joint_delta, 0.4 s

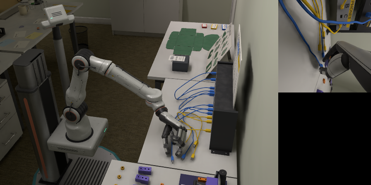R joints 3 10 110 -89 43 26, 667 -206 29, -1 -76 -65, 100 -1 0, 12, tips 21 42 176, 23 90 178, 8 62 105, -14 57 93, -30 56 85. Torso joints 237. Base. Camera 818 -1356 1144, -22 81 -55, 97 24 -3

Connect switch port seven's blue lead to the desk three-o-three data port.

R533448532542386447514t500491500i499510500m501500499r500500500l500500500 B500500500
